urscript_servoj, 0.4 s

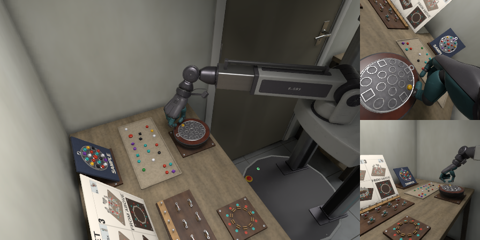R joints 23 91 117 28 -71 -58, 677 -174 76, -5 -3 -100, 87 50 -5, 1, tips 18 33 104, 18 62 105, 7 35 81, -8 30 73, -18 31 64. Torso joints 592. Base. Camera 882 548 828, -21 -69 -69, -96 29 0
servoj([0.4081, 1.5877, 0.117, 0.4921, -1.2477, -1.0076])
rq_move(252)
set_thumb([0.018, 0.033, 0.104])
set_index([0.018, 0.062, 0.105])
set_middle([0.007, 0.035, 0.081])
set_ring([-0.008, 0.030, 0.073])
set_little([-0.018, 0.031, 0.064])
set_torso([0.592])
set_base([0.000, 0.000, 0.0000])

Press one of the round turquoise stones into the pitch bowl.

servoj([0.3492, 1.5600, 0.202, 0.5066, -1.1797, -0.9767])
rq_move(251)
set_thumb([0.017, 0.033, 0.104])
set_index([0.018, 0.063, 0.105])
set_middle([0.006, 0.036, 0.086])
set_ring([-0.009, 0.031, 0.077])
set_little([-0.018, 0.033, 0.070])
set_base([0.000, 0.000, 0.0001])
